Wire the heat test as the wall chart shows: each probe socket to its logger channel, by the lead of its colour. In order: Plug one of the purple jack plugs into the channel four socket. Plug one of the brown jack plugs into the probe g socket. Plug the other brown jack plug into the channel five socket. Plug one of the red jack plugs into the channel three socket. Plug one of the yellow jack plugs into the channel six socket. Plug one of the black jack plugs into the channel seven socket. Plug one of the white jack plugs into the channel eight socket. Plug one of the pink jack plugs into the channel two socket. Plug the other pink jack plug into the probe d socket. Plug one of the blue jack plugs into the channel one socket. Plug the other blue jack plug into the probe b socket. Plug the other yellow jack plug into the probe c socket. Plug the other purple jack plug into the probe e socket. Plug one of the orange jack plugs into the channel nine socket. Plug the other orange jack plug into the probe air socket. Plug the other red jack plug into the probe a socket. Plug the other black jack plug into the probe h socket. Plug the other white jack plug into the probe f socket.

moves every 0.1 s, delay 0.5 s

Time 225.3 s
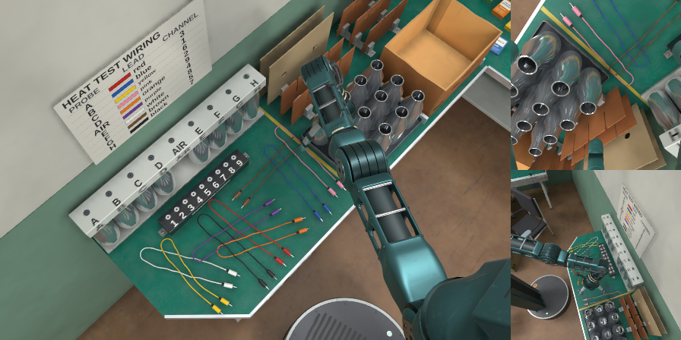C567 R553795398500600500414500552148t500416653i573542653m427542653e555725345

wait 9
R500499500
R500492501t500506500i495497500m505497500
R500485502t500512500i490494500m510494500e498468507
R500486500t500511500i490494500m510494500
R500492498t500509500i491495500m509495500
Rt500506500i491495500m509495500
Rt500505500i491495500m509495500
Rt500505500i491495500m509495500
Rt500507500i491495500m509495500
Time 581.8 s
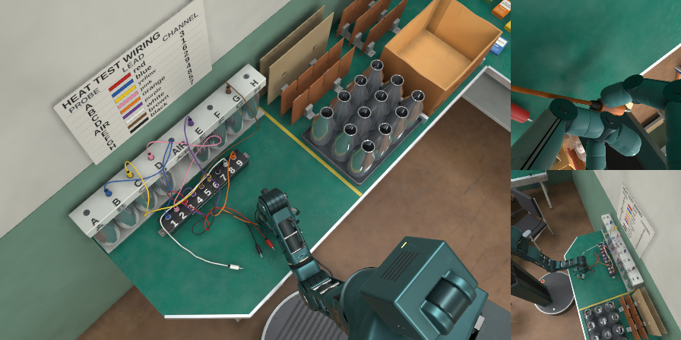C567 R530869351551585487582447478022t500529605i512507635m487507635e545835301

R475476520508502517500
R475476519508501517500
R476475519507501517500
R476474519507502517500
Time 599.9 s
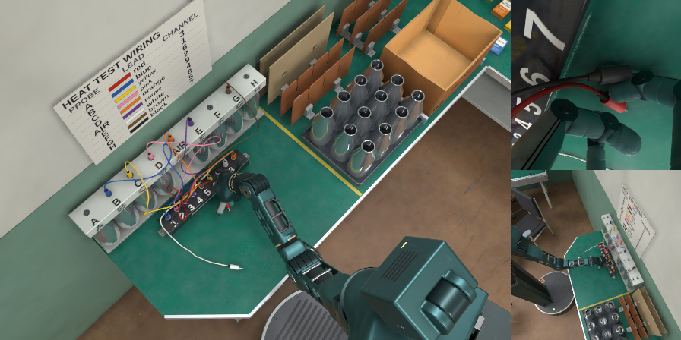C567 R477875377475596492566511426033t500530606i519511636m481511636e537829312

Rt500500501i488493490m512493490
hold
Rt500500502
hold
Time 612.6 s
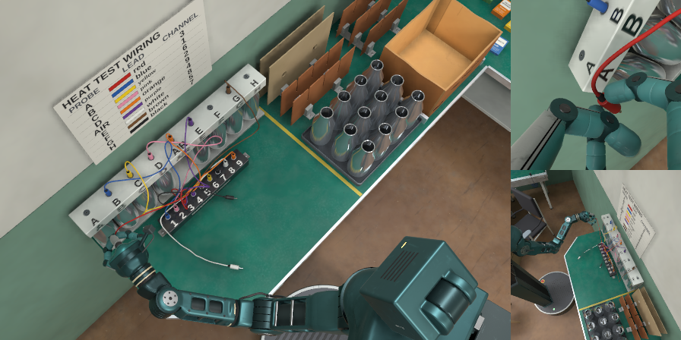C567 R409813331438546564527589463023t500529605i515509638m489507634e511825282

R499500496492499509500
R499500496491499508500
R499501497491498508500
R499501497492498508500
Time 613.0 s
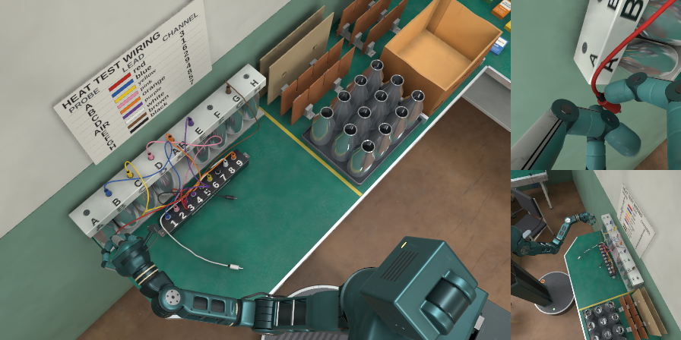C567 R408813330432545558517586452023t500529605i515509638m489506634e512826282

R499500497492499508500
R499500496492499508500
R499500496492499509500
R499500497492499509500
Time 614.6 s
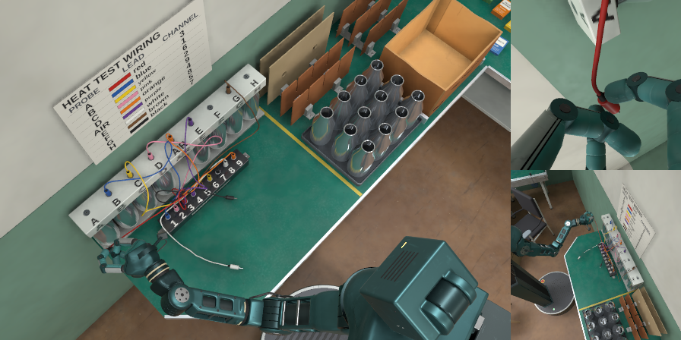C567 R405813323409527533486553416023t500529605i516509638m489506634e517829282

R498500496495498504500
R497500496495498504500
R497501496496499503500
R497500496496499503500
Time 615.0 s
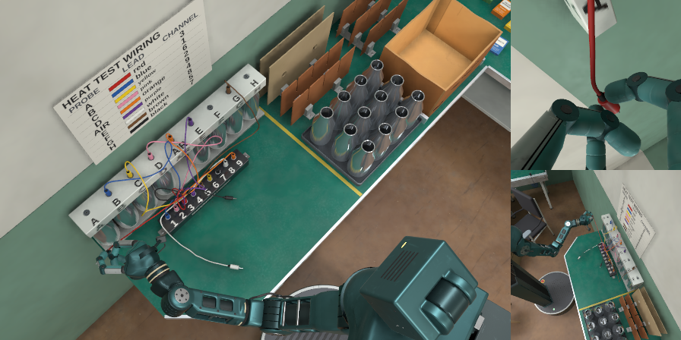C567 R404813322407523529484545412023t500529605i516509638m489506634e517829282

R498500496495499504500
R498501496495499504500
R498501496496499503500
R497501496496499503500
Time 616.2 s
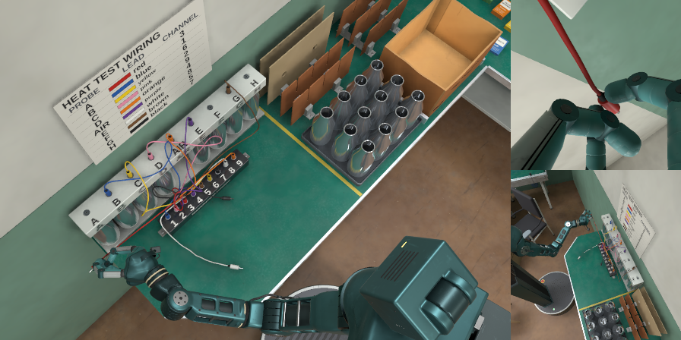C567 R401814317403512520483522404023t500529605i516509638m489506633e517829281

R498500496495499504500
R498500496495499504500
R498501496496499503500
hold
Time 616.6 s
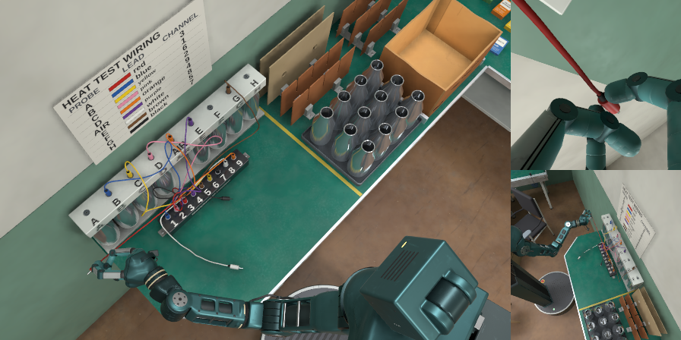C567 R400814315402508518483515403023t500529605i516509638m489506634e517829281

hold
R499500499
hold
hold
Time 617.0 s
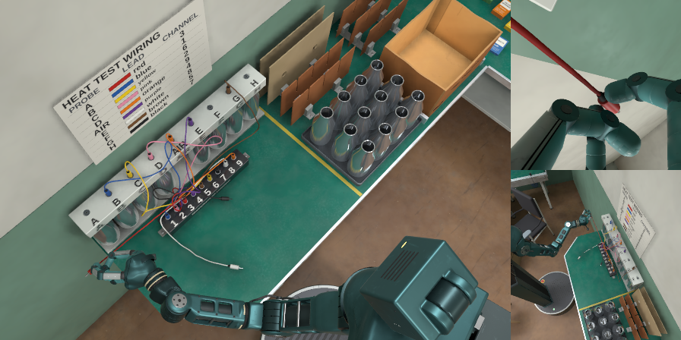C567 R399814313401504516484507402023t500529605i516509638m489506634e517829281

R499500498498500501500
R499500496497499502500
R499501495496499503500
R499501495496499503500
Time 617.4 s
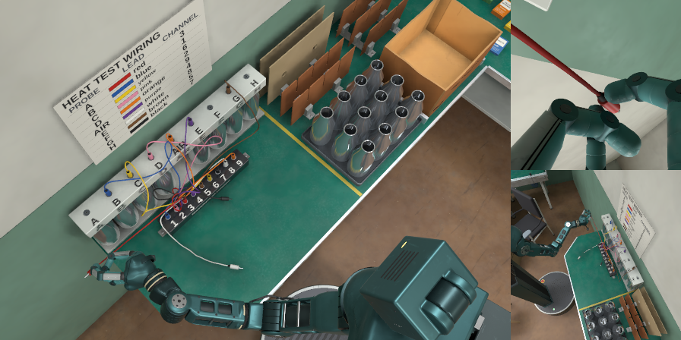C567 R399814313401503516484507401023t500529605i516509637m489506634e517829281

R499501495496499502500
R499501495496499502500
R499501495496500503500
R499501495496500503500
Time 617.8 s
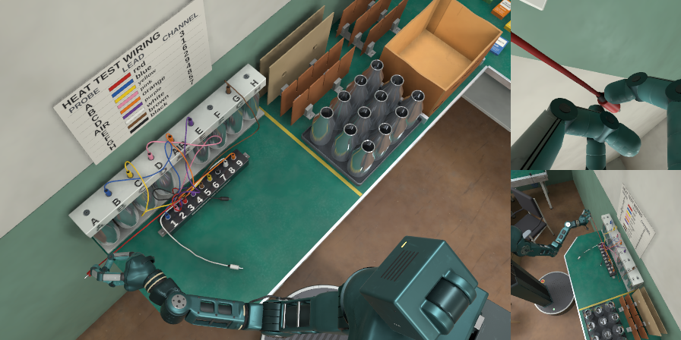C567 R399814312401501515485502401023t500528605i515509637m489506634e518829281

R499501495497499503500
R499502495497499503500
R499501496496499502500
R499501495496499502500
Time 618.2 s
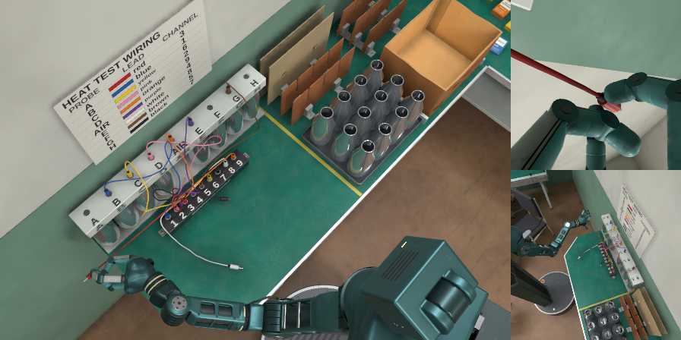C567 R399815310401498514486496401023t500529605i515509637m489506634e518829280

R499501495496499503500
R499502495496499503500
R499501495496500502500
R499501495496500502500
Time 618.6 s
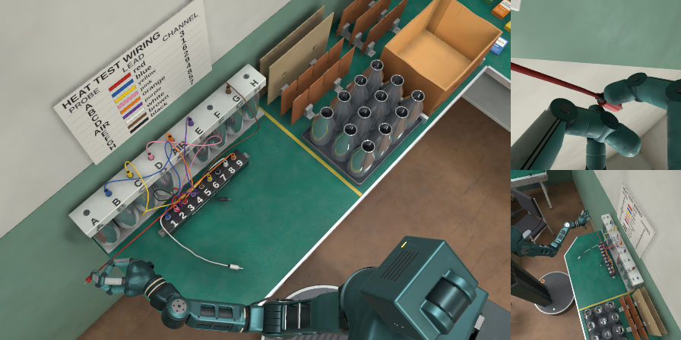C567 R399815308401495513487490401023t500529605i515509637m489506634e518829280

R499500495497499503500
R499501495497499502500
hold
R499499498499500501500
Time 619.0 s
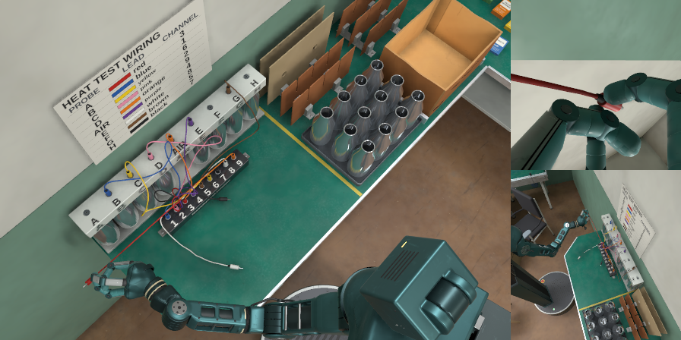C567 R399816307401492513489483402023t500529605i515509636m489507634e518829279

R499499499
hold
hold
R496500495
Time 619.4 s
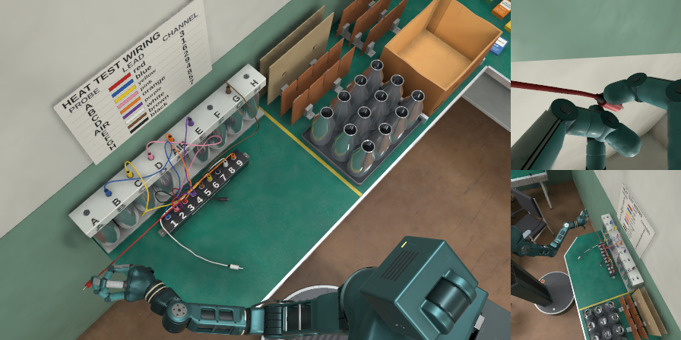C567 R399816305401490512490479403023t500529605i515509636m489507635e519830279

R493500490500499500500
R491501488
R491501488500499500500
R494498494503500498500
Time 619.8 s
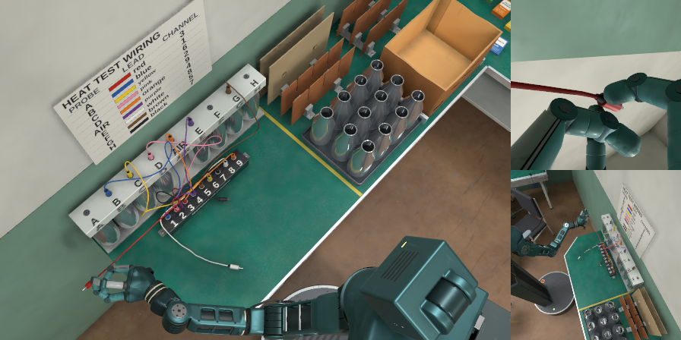C567 R398816305401489512490478403023t500528605i515509637m488507635e519830279

R497496502507501495500
R500495508510502493500
R501495511511502491500
R502496512512502491500
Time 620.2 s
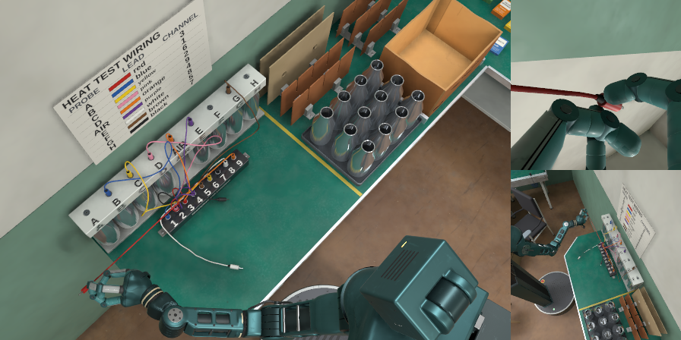C567 R395817301401489511491478403023t500529605i515509637m488507635e516828278

R502496511512502491500
R502495511512503491500
R502495512512503491500
R502495512512503491500
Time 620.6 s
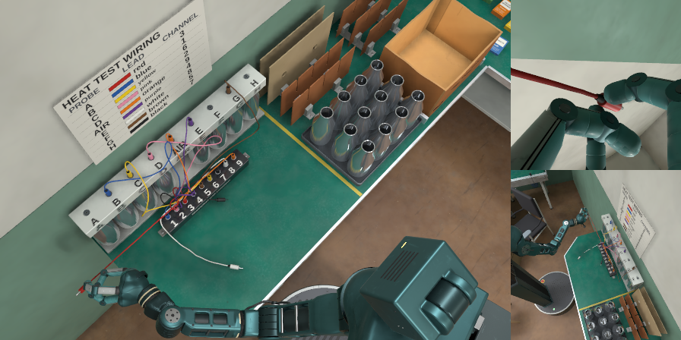C567 R395815304401498512488492401023t500529605i515509637m488507635e515828278

R502495512512502492500
R502496511512502492500
R502496511512502491500
R502495511512503491500
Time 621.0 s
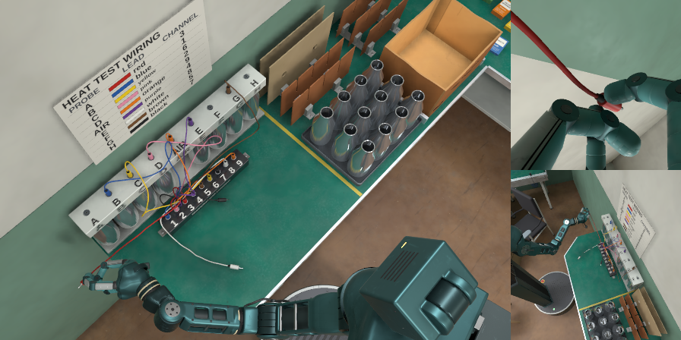C567 R396814309402509516485513402023t500529605i515509637m488507635e514827279

R502495511512503491500
R501496510512502491500
R501497510511502492500
R501497510511502492500
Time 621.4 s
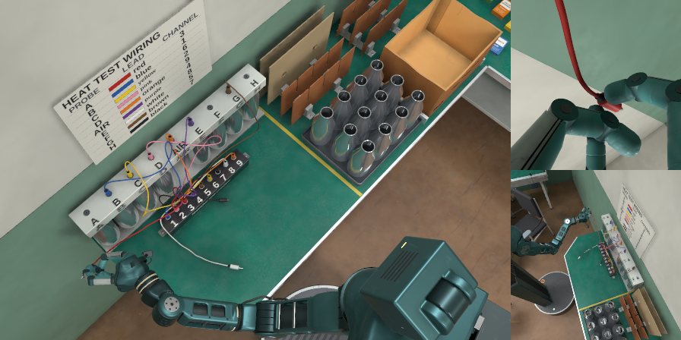C567 R397812314404519522485533407023t500529605i515509637m489507634e513826281

R500497510511502491500
R499497510510503491500
R499497510509503492500
R499498510509502492500
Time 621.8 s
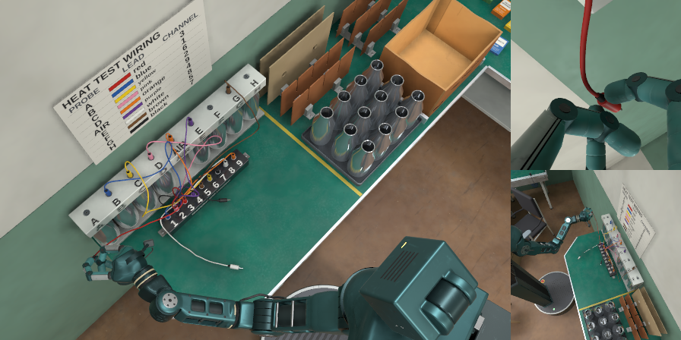C567 R398810319408527530487551415023t500528605i515509637m489506634e511825281

R499499510509502492500
R498498510508503492500
R498498509508503492500
R498499509509502492500
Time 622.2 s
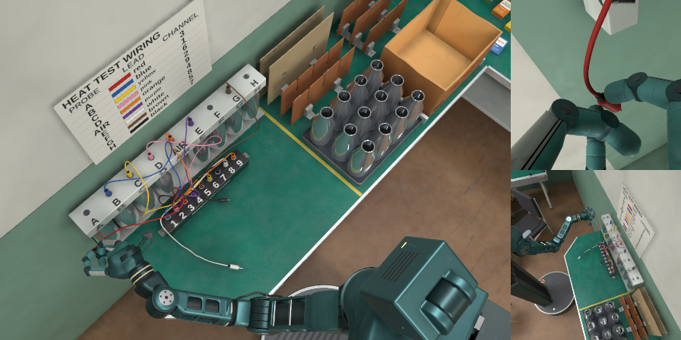C567 R398809323414533538492565424023t500529605i515509637m489506634e508823282

R498499509509502492500
R498499509508502492500
R499498509508502492500
R499498509509503492500
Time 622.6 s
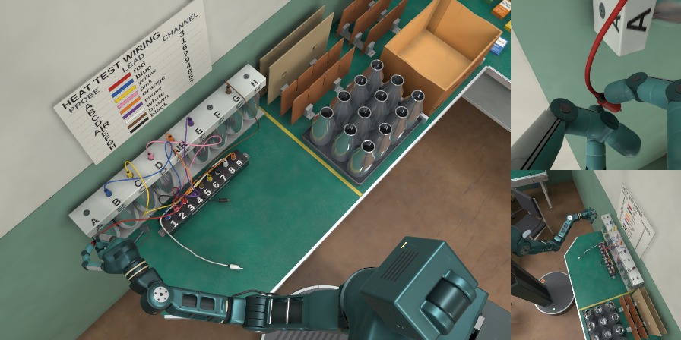C567 R397809328420539546498575434023t500529605i516509637m489506634e505821283

R498499509509503492500
R497499509508502492500
R498499509508502492500
R499499509509502492500
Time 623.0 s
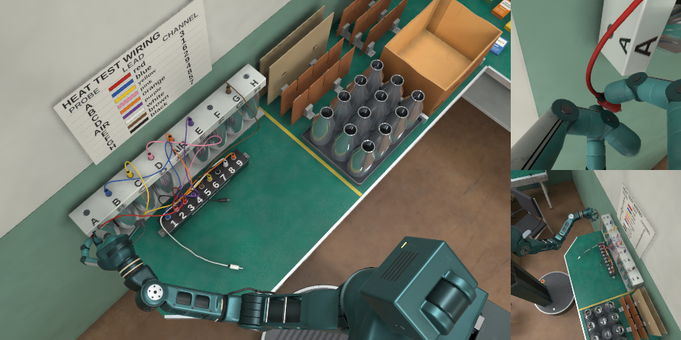C567 R396808332426542553506583444023t500529605i516509637m489506634e503819284

R498498510509502492500
R498499510508503492500
R498499509508503492500
R497499509509502492500
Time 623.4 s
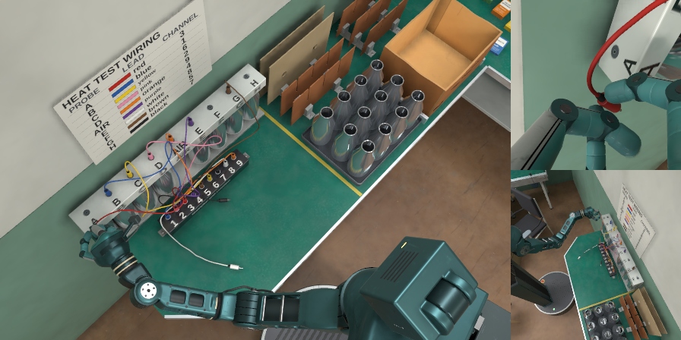C567 R396808337434543562515588455023t500529605i516509637m489506634e500816285

R496500511508502493500
R492500513506502494500
R487500515504501496500
R486501514502500498500
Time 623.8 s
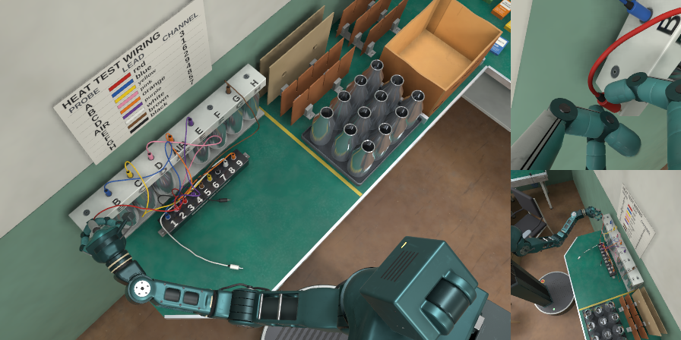C567 R395807342443542571526591468023t500528605i516509637m489506634e497813286

R487502512
R490504509
R494506505
R498505502
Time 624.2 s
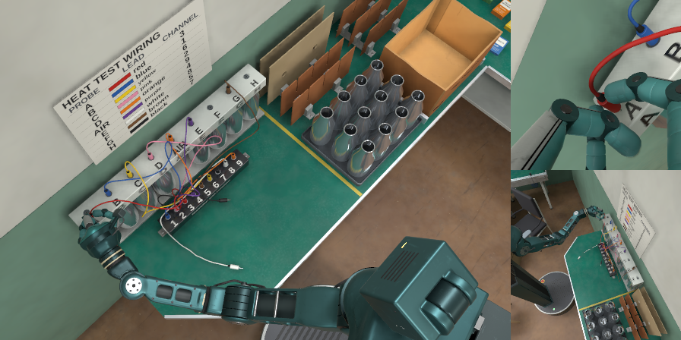C567 R392808347448540575532591474023t500529605i516509637m489506634e492808288

hold
hold
R501501502
R502502504
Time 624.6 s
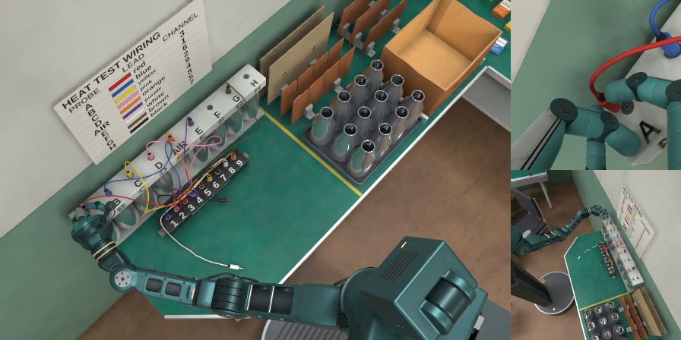C567 R387809351448540576533591475023t500529605i516509637m489506634e488802291

R502503503
R500504501
R497505498501500499500
R494505497502500498500
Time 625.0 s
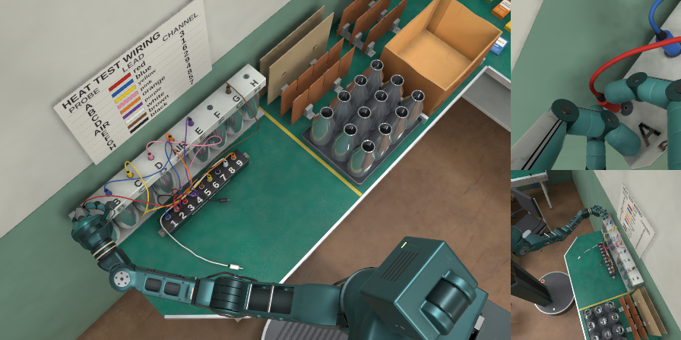C567 R387810351448540576533591475023t500529605i516509637m489506634e488802291

R494505497501500498500
R496508498501500498500
R498508499501500498500
R499509499501500498500
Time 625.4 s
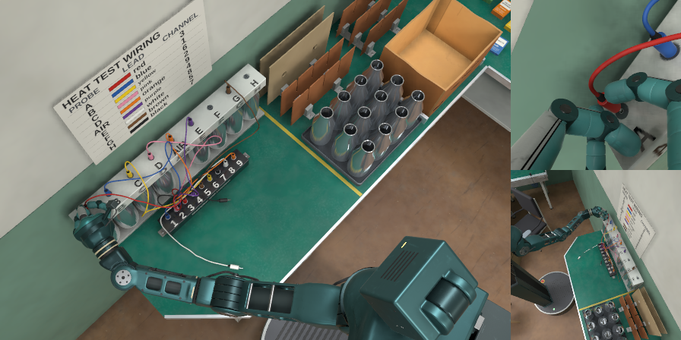C567 R387812352448540576534591475023t500529605i516509637m489506634e488801291

hold
hold
hold
Rt500500499
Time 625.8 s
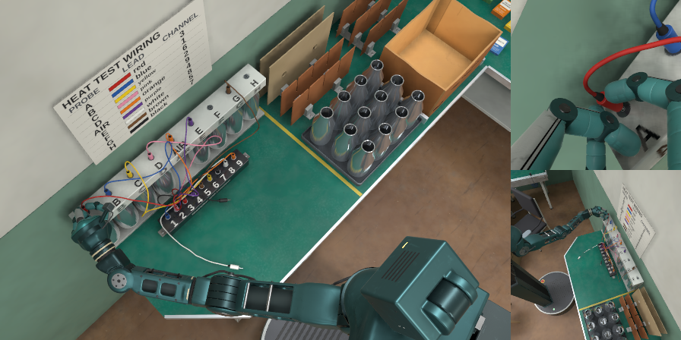C567 R386813352450539577536591478022t500528605i516509638m490506632e485797291

R500499500t500501500
hold
Rt500500501
Rt500500502
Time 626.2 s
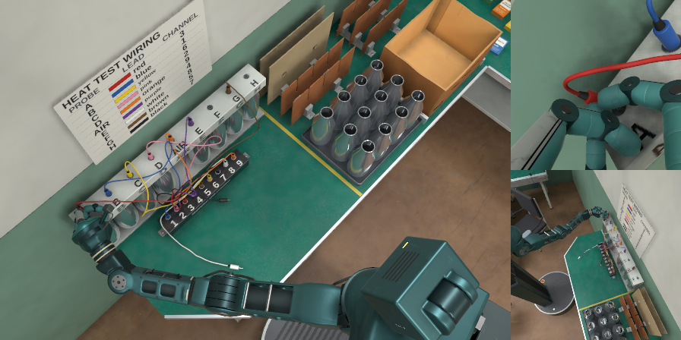C567 R386815351450539577537590478013t500529604i508504631m494503630e485797291

hold
Rt500498504i496498499m503498500
R502499498t500474523i504502505m494503506
R505497495t500452530i509505505m489506506
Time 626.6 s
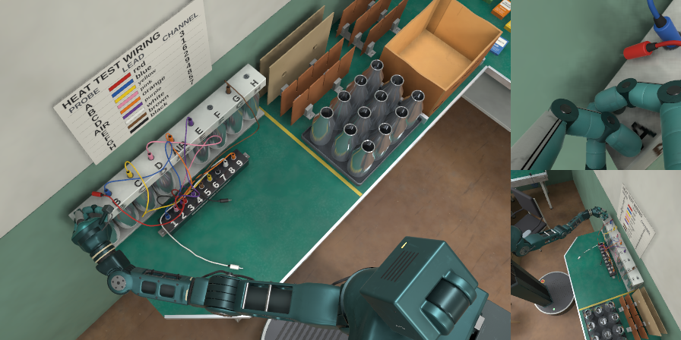C567 R386815351450539577537590478013t500529605i507504631m494503630e485797291

R509496491t500457524i510506503m488507504
R512494486
R515492483t500489503
R518491482501499501500
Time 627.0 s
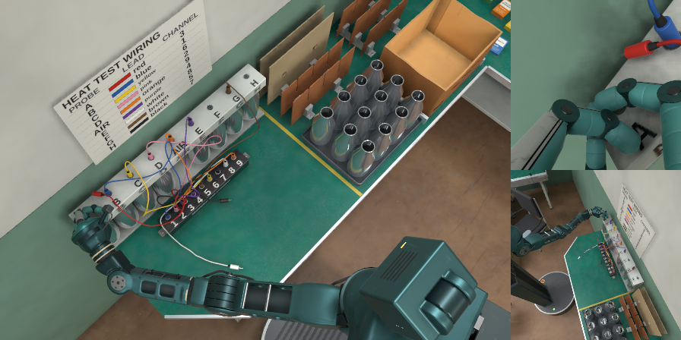C567 R386815351450539577537590478011t500524612i508505633m494504633e485798291

R516492484504495503500
R512495489507490506500t500499500
R510498496507486507500
R509500499505484506500
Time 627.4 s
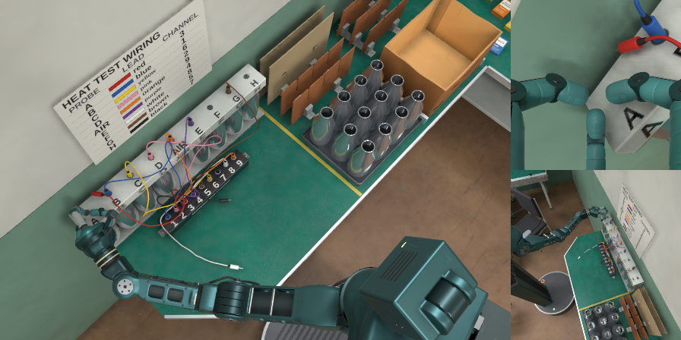C567 R391812346450539577537590478023t500481636i517510636m482510637e492807287

R510502501503484503500
R512504503501483501500
R514504504499482498500
R515504504498482497500
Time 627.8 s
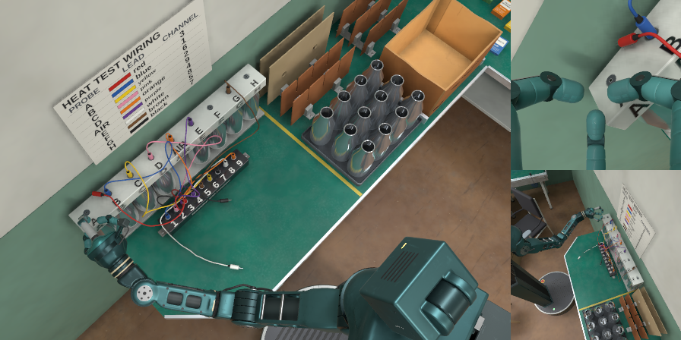C567 R396809340437529572532594490026t500479637i518510636m482511637e503819287

R515500502497482497500
R517500501496483495500
R519499499495484493500
R520499497495485491500
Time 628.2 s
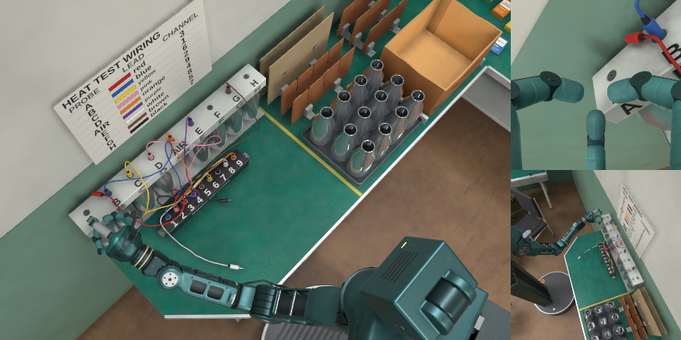C567 R401811341420528554532595500026t500479637i518510636m482511637e514826291

R520498496495487489500
R519500496494490487500
R517501497494493485500
R515502499494497483500
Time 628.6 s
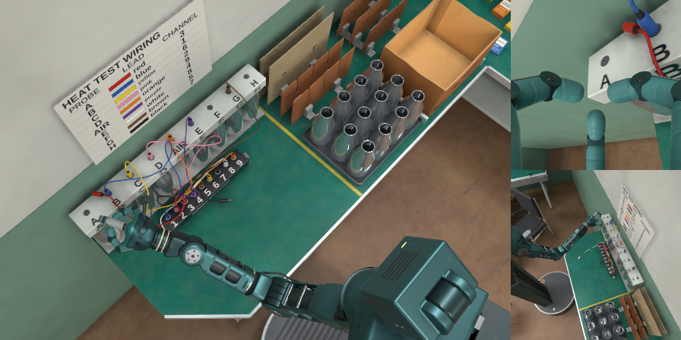C567 R408811340412536530539592503026t500479637i518510636m482511637e521829296

R513502501495500483500
R511501502495502483500
R510501503495503482500
R509501504495504482500
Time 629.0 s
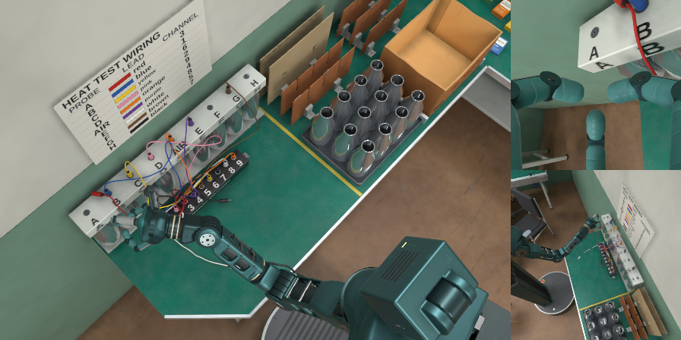C567 R417812338417554513555583503026t500479637i518510636m482511637e522828300

R508502504496504483500
R507503504496504484500
R505503503497504487500
R504502502498503491500
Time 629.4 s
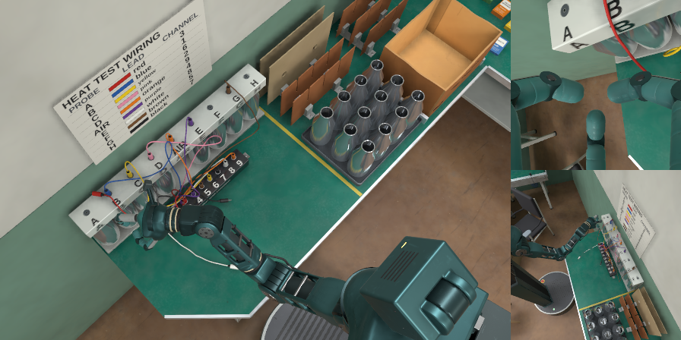C567 R423813339434575509575566496026t500479637i518510636m482511637e516823305

R502501501498501494500
hold
hold
Rt500499502
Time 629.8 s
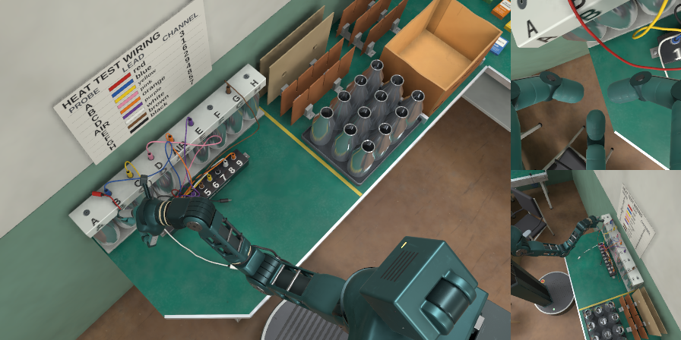C567 R426815341454588508587547487026t500479637i518510636m482511637e509817308

Rt500507508
Rt500510505
Rt500517495
Rt500521488
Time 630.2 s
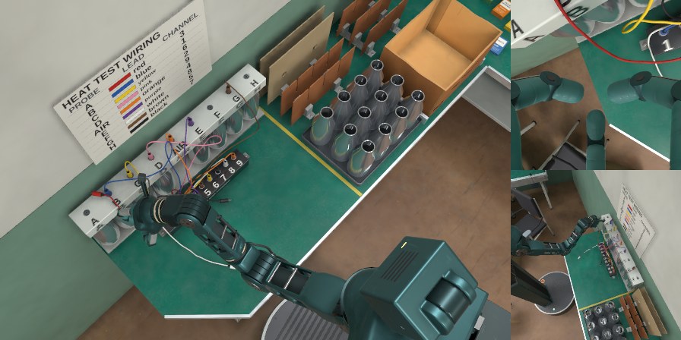C567 R427815341459591507590542485026t500479637i518510636m482511637e507815309

Rt500520487
Rt500519485
Rt500517484
Rt500515484
Rt500514486
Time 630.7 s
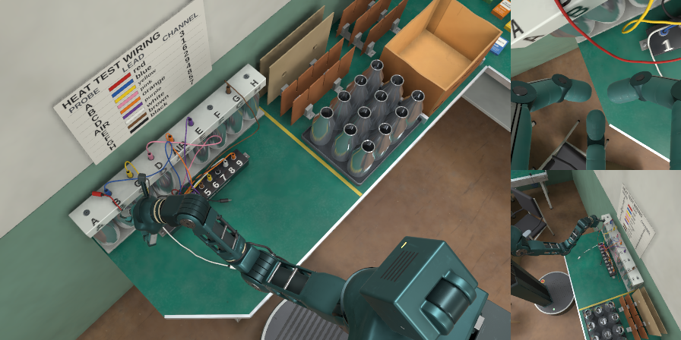C567 R427815341459591507590542486017t500492638i518510636m482511637e507815309

Rt500510489
hold
hold
R497508504501500501500
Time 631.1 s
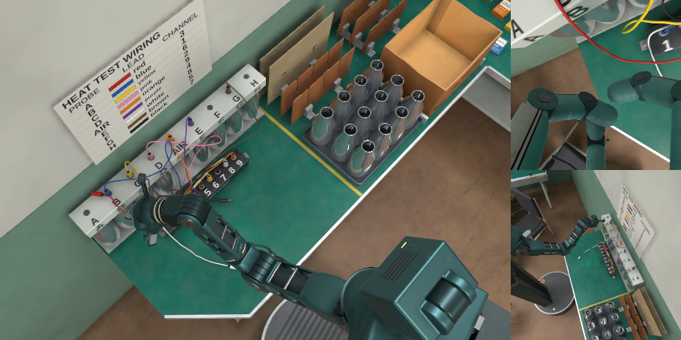C567 R427815341459591507590542486023t500517620i518510636m482511637e507815309

R493517507501500502500
R490523509500500502500
R488524510500500503500
R487524510t500500498
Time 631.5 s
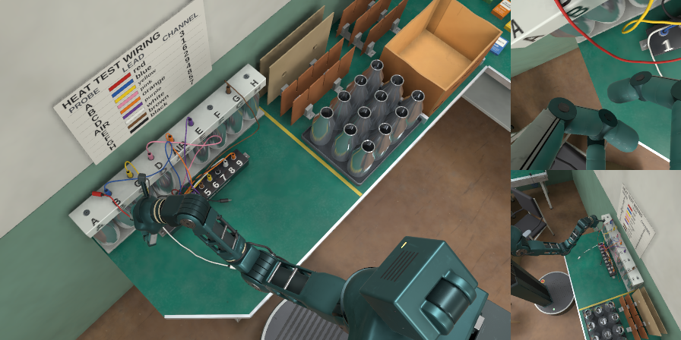C567 R427815341459591507590542486031t500529607i518510636m482511637e507815309

R487522508501500502500
R486517506
R486514503
R487511502500501501500
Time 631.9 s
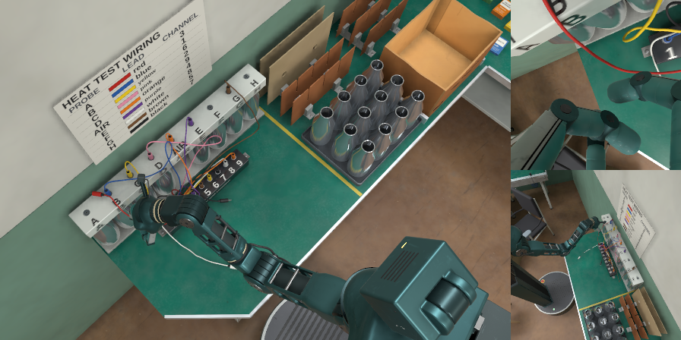C567 R423823344456590507589544486031t500529606i518510636m482511637e510817308

R490508502t500500501
R494504501t500500502
hold
hold
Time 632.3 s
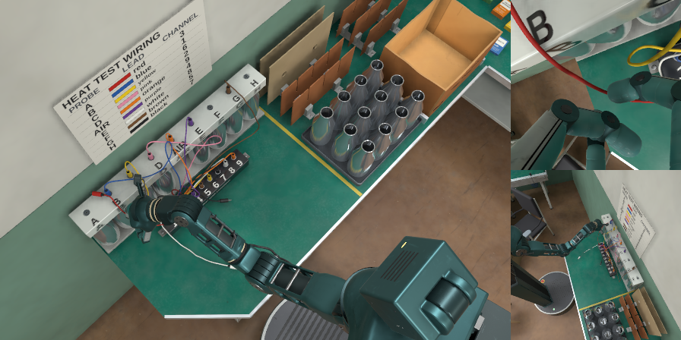C567 R417832348455589508588546486031t500529604i518510636m482511637e509817308

hold
Rt500500498i493496502m507496502
hold
Ri489493493m512493492
